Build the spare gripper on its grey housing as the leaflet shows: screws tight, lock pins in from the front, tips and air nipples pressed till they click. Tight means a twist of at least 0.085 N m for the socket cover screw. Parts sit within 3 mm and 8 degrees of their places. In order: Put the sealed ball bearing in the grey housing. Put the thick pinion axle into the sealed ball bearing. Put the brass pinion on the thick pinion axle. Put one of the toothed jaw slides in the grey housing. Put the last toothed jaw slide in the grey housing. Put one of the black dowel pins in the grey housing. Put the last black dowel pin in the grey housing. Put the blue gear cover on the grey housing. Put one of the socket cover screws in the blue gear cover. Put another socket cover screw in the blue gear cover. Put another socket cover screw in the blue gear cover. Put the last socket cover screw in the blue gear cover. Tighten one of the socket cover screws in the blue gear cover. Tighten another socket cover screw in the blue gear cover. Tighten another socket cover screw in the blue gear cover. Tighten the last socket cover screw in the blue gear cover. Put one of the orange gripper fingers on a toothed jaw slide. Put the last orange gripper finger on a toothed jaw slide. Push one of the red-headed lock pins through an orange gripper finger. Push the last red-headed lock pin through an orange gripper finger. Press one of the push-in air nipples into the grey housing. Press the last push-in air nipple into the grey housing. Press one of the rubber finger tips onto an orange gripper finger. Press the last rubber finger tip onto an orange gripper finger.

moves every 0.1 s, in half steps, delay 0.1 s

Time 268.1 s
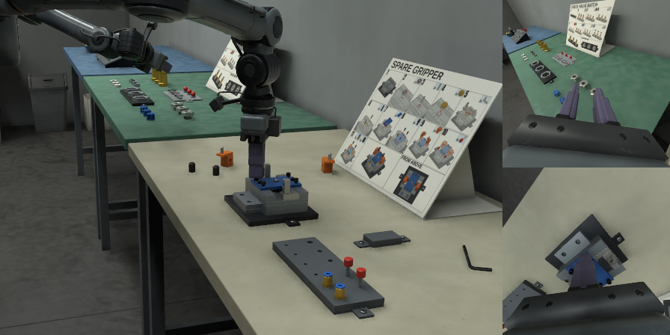C516 R497597563500600500523500597000e457505507 L430567749531538587584532456029e334523739

hold
hold
R500504502
R500496502500494500500
R500496502500454500500
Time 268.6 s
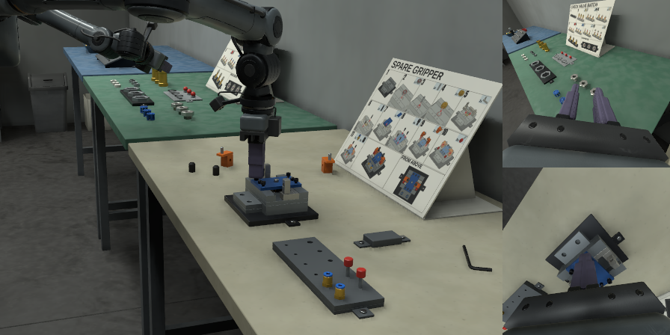C516 R497597563500600500524500597000e457505507 L430567749531538587584532456029e334523739

R502498500500414500500
R502500500500396500500e500480500
R500500500500392500500
R500498500500390500500
